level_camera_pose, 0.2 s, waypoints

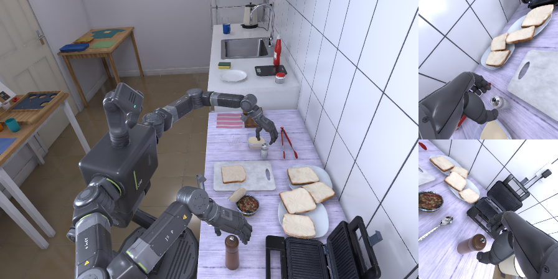R 21 747 443, 0 100 -1, 100 0 0, 64, tips 15 7 125, 21 86 126, 4 87 125, -12 87 122, -27 89 109. L 236 839 1016, 0 100 0, -87 0 50, 50, tips 15 -15 124, 21 -79 126, 4 -79 125, -12 -80 122, -28 -82 109. Base. Camera 953, -4 62 78, 100 7 0
R505687361500600499600500500064t500500500i500500500m500500500r500500500l500500500 L559710504500600500413500550050t500500500i500500500m500500500r500500500l500500500 B500500500

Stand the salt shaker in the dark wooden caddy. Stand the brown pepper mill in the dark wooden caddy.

R506698360500600500600500499065t500499500i500501500 L559719504501600500414500551050t499501500l500499500
